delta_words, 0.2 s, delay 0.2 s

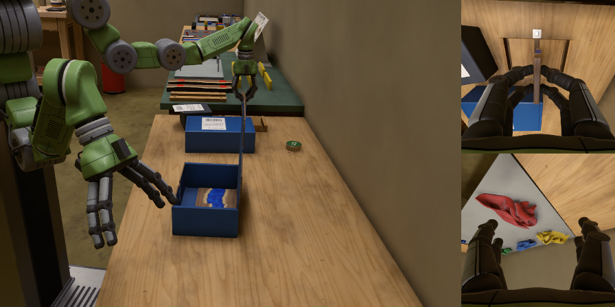R -145 408 607, 45 85 -28, 53 0 85, 126, tips 18 -74 147, 18 74 147, -18 74 147, -18 -74 147. L 72 477 1567, 3 100 -1, 100 -3 6, 5, tips 18 9 145, 18 -12 146, -18 -12 146, -18 9 146. Base. Camera 603, 2 42 91, 100 -4 0

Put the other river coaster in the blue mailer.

R right 0t500500500i500499500m500499500r500501500 L left 1 up 60 near 74 tipnear 4 cw 2 tipright 10 close 5t500479488i500532481m500532481r500468480 B500500500
